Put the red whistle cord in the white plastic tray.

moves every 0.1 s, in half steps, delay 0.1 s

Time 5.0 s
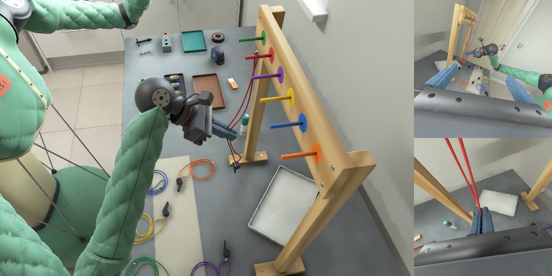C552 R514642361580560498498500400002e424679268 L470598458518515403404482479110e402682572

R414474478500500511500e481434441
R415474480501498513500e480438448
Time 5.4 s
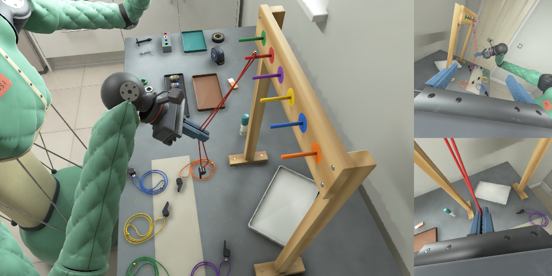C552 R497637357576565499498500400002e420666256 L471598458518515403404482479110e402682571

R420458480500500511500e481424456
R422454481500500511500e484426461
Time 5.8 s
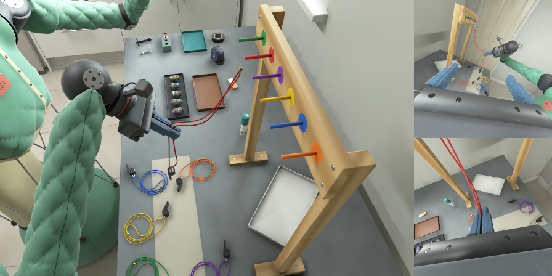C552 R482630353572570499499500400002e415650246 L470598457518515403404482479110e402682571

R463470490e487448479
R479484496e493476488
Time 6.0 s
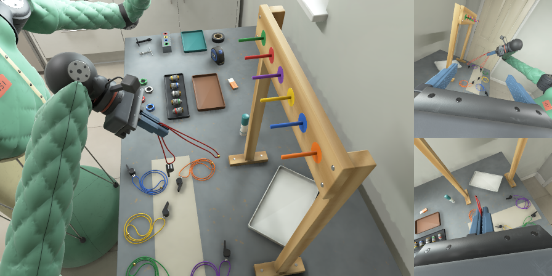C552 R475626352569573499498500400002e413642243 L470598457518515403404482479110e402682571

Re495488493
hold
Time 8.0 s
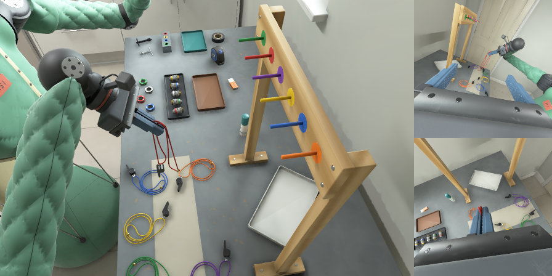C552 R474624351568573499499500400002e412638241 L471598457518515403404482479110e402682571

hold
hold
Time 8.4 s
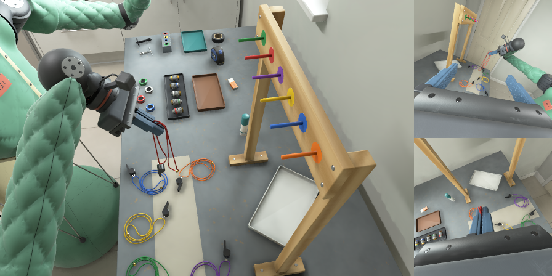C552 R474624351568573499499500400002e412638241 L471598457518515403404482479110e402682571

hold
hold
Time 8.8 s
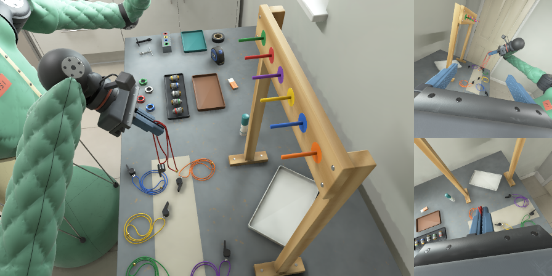C552 R474624351568573499499500400002e412638241 L471598457518515403404482479110e402682571

hold
hold
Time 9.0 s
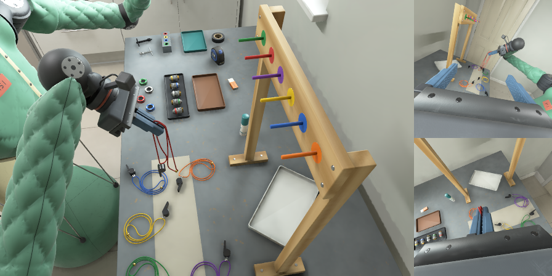C552 R474624351568573499499500400002e412638241 L471598457518515403404482479110e402682571

hold
hold
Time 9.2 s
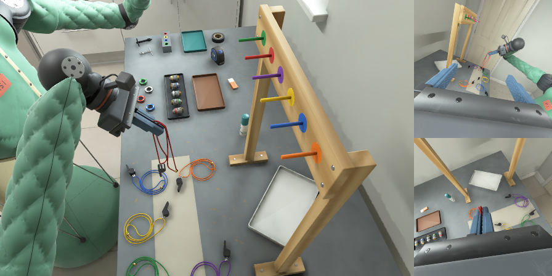C552 R474624351568573499499500400002e412638241 L471598457518515403404482479110e402682571

hold
hold
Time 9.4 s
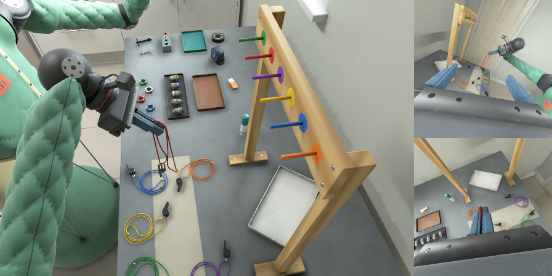C552 R474624351568573499499500400002e412638241 L471598457518515403404482479110e402682571

hold
hold
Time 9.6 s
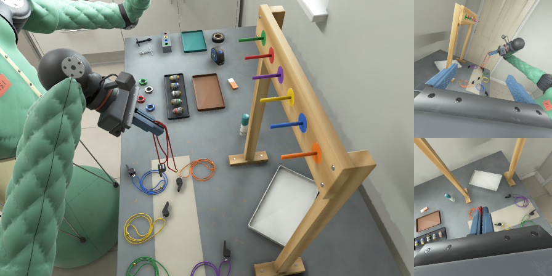C552 R474624351568573499499500400002e412638241 L471598457518515403404482479110e402682571

hold
hold
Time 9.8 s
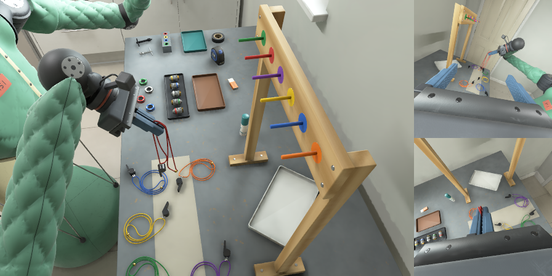C552 R474624351568573499499500400002e412638241 L471598457518515403404482479110e402682571

hold
hold
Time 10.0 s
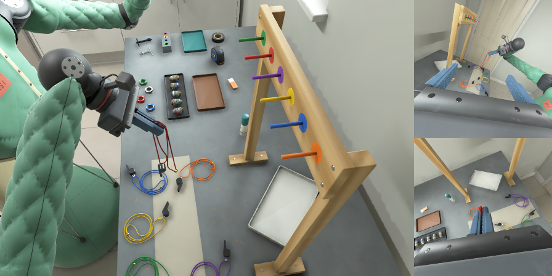C552 R474624351568573499499500400002e412638241 L471598457518515403404482479110e402682571

hold
hold
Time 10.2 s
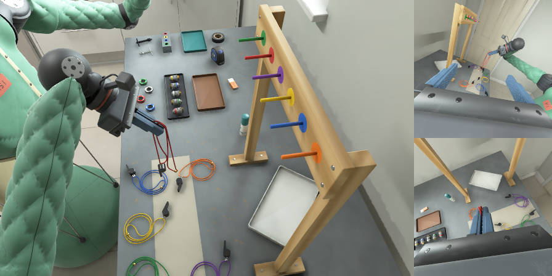C552 R474624351568573499499500400002e412638241 L471598457518515403404482479110e402682571

hold
hold
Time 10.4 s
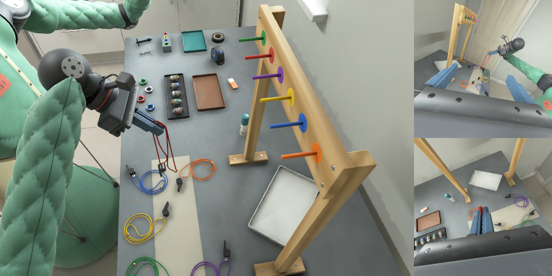C552 R474624351568573499499500400002e412638241 L471598457518515403404482479110e402682571

hold
hold
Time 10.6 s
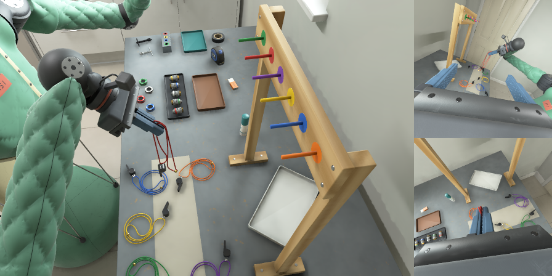C552 R474624351568573499499500400002e412638241 L471598457518515403404482479110e402682571

hold
hold
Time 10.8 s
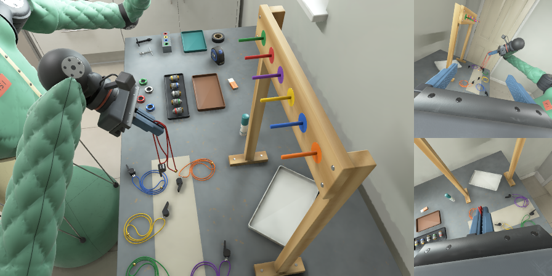C552 R474624351568573499499500400002e412638241 L471598457518515403404482479110e402682571

hold
hold
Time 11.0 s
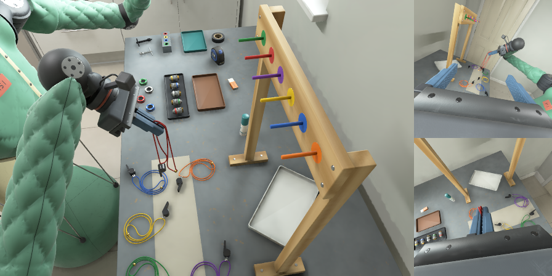C552 R474624351568573499499500400002e412638241 L471598457518515403404482479110e402682571

hold
hold
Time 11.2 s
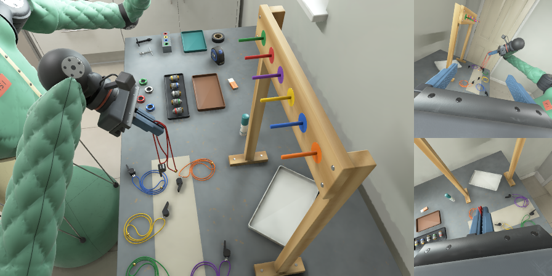C552 R474624351568573499499500400002e412638241 L471598457518515403404482479110e402682571

hold
hold
hold
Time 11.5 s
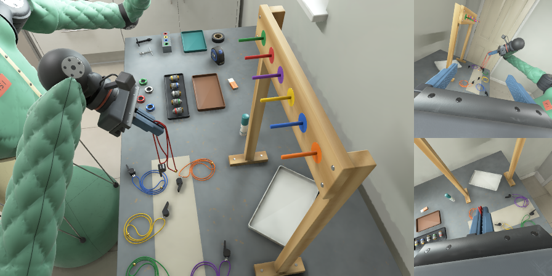C552 R474624351568573499499500400002e412638241 L471598457518515403404482479110e402682571

hold
hold
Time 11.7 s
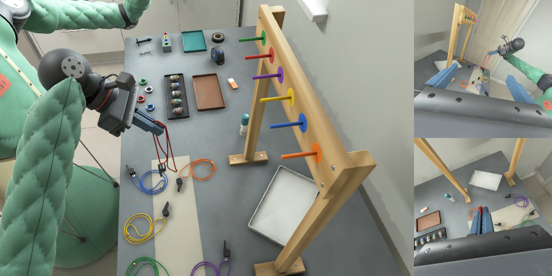C552 R474624351568573499499500400002e412638241 L471598457518515403404482479110e402682571

hold
hold
hold
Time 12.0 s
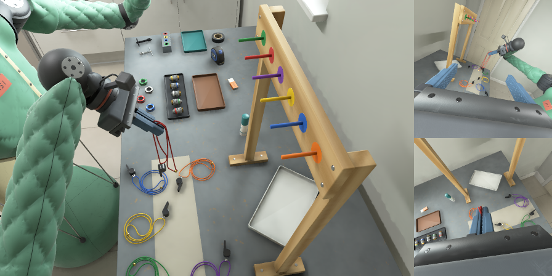C552 R474624351568573499499500400002e412638241 L471598457518515403404482479110e402682571

hold
hold
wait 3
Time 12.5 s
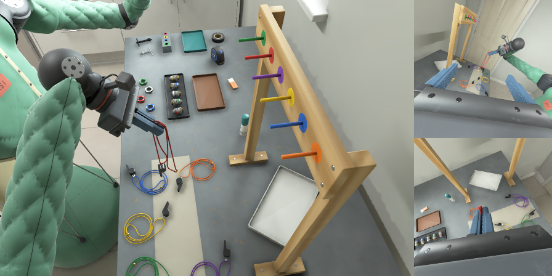C552 R474624351568573499499500400002e412638241 L471598457518515403404482479110e402682571

hold
hold
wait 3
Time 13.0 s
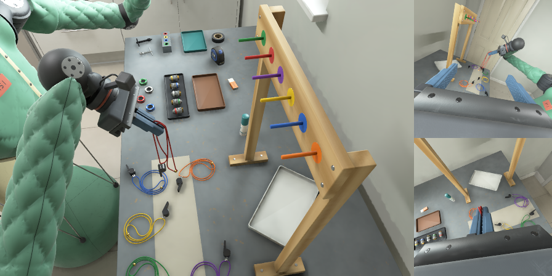C552 R474624351568573499499500400002e412638241 L471598457518515403404482479110e402682571

hold
hold
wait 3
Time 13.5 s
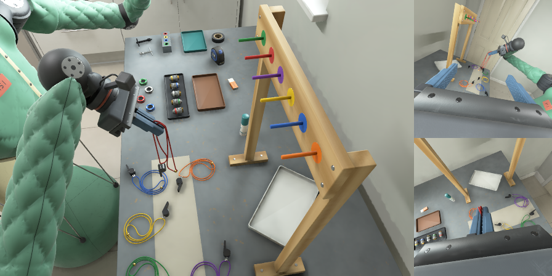C552 R474624351568573499499500400002e412638241 L471598457518515403404482479110e402682571

R504502498501500502500
R514508498
R531518496501500502500
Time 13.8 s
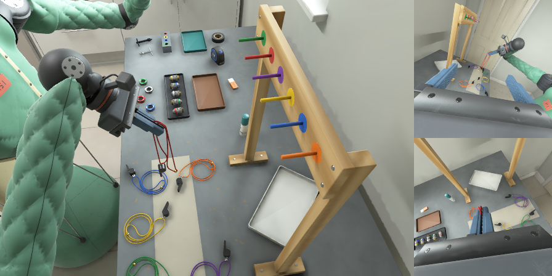C552 R474625351568573499499500400002e412638241 L471598457518515403404482479110e402682571

R549528492501500502500
R571540487500500504500
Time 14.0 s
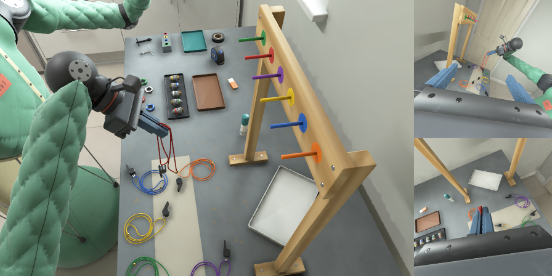C552 R477627351567574499499500400002e412639241 L471598457518515403404482479110e402682571

R584548484500500504500
R592550481500500504500
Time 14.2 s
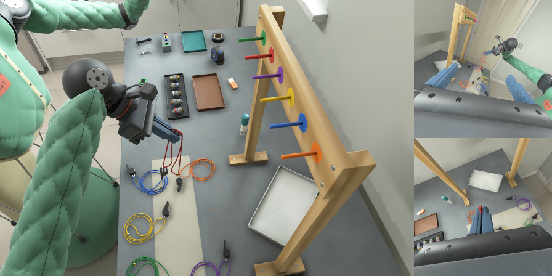C552 R485631350566575499499500400002e412641242 L471598457518515403404482479110e402682571

R595548479
R598542476501500502500
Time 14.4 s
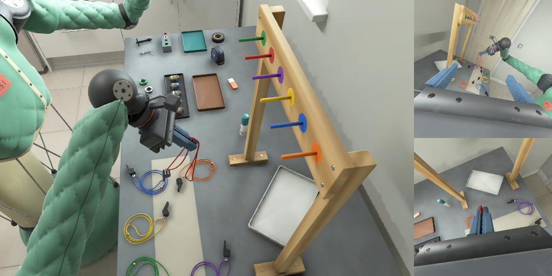C552 R492635348565576499499500400002e412644243 L471598457518515403404482479110e402682571

R597538474501500502500
R599532473500500504500
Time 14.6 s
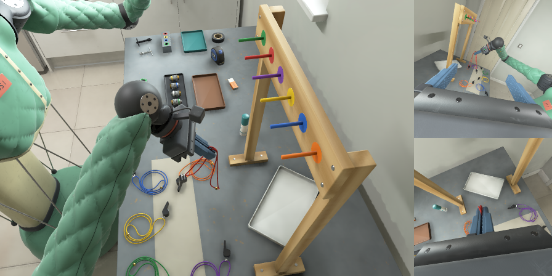C552 R502640346564577499499500400002e413647244 L471598457518515403404482479110e402682571

R601530472
R602524470501502502500e531508528
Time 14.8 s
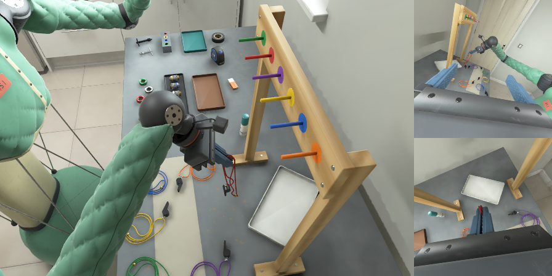C552 R512645343562578499499500400002e415649246 L471598457518515403404482479110e402682571

R599520467
R594512466
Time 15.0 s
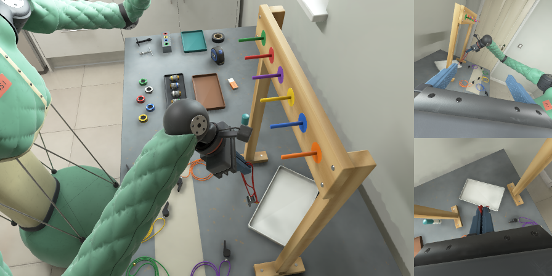C552 R526649339561579499498500400002e418649248 L471598457518515403404482479110e402682571

R581506470
R569502473
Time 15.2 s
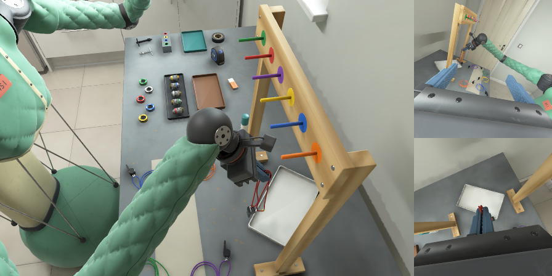C552 R534650337560580499498501400002e420650251 L471598457518515403404482479110e402682572

R559498475
R549496481500500500500
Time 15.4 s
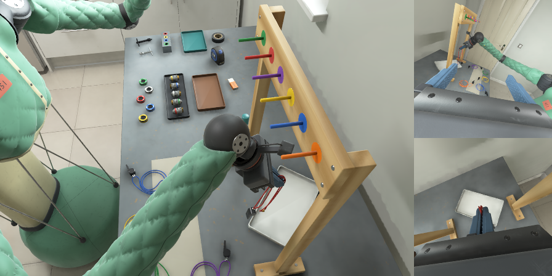C552 R544652333561580499498501400002e423650252 L471598457518515403404482479110e402682572

R535494485
R524496490
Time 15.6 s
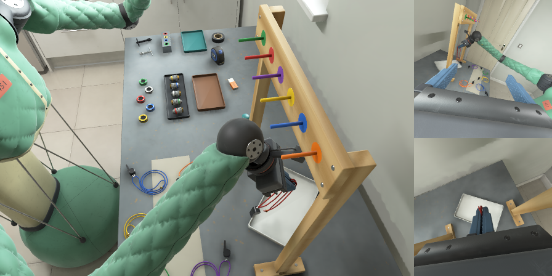C552 R549652331560580499498501400002e425650254 L471598457518515403404482479110e402682572

R515496494
hold
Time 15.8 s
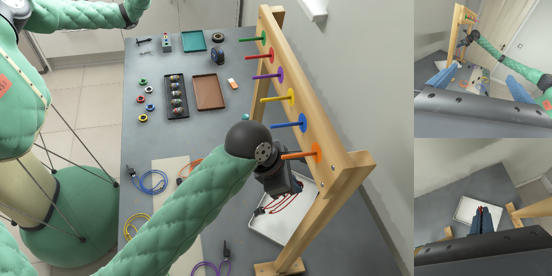C552 R552652330560580499498501400002e426649255 L471598457518515403404482479110e402682572

R499496498
hold
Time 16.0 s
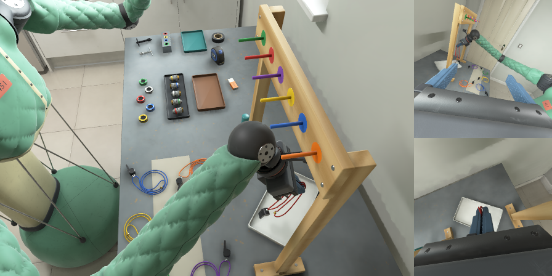C552 R553652329560580499498501400002e426649256 L471598457518515403404482479110e402682572

hold
hold
